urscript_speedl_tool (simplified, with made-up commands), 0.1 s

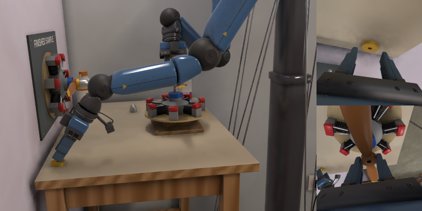R 53 203 1215, 4 91 -41, 99 0 11, 34. L -296 360 904, -58 81 -9, 16 0 -99, 54. Base. Camera 396, -1 25 97, 100 4 0

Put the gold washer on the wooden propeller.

right: speedl(in_tool([0.001, -0.014, 0.014, -0.04, 0.00, -0.08]), a=5)
right: rq_move(191)
left: speedl(in_tool([-0.001, 0.003, 0.021, 0.00, 0.00, 0.00]), a=5)
left: rq_move(109)
set_base([0.000, 0.000, 0.00])
